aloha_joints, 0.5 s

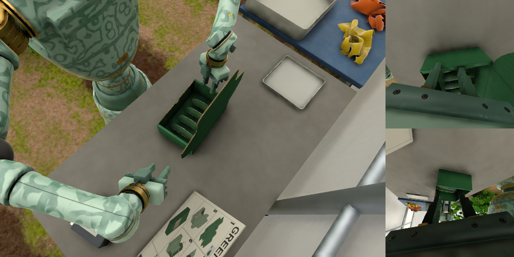R joints 95 48 -99 67 164 -92 97, 553 -252 171, -13 68 -72, -89 -40 -21, 38. L joints 106 30 -118 100 115 -65 152, 485 109 92, 1 -18 -98, 93 -35 7, 37. Torso joints 297. Base. Camera 700 -297 813, -21 30 -93, 81 59 1
[1.855, 0.526, -2.067, 1.741, 1.999, -1.126, 2.645, 0.34, 1.661, 0.840, -1.721, 1.164, 2.867, -1.599, 1.692, 0.35, 0.297, 0.000, 0.000, 0.000]

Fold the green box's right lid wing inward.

[1.845, 0.523, -2.073, 1.740, 1.981, -1.117, 2.648, 0.34, 1.418, 0.653, -1.247, 0.781, 2.866, -1.812, 1.989, 0.35, 0.297, 0.000, 0.000, 0.000]
